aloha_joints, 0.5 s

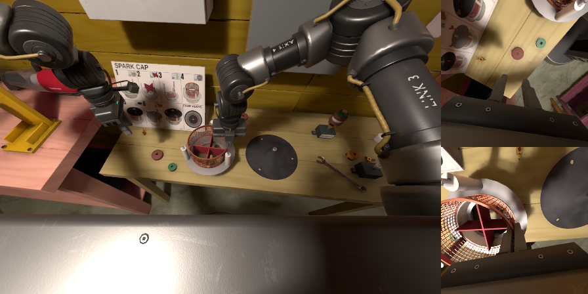R joints 106 1 -115 107 -62 8 13, 442 -28 125, 0 0 -100, 3 -100 0, 3. L joints 123 46 -124 122 -71 14 -93, 451 330 212, 0 0 -100, -96 -27 0, 32. Torso joints 698. Base. Camera 119 1 619, 53 0 -85, 0 -100 0
[2.149, 0.808, -2.164, 2.122, -1.233, 0.250, -1.626, 0.29, 1.849, 0.021, -2.011, 1.874, -1.080, 0.140, 0.228, 0.03, 0.698, 0.000, 0.000, 0.000]

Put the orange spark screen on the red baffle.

[2.148, 0.807, -2.164, 2.122, -1.233, 0.250, -1.626, 0.29, 1.846, 0.023, -2.013, 1.874, -1.078, 0.137, 0.226, 0.12, 0.698, 0.000, 0.000, 0.000]
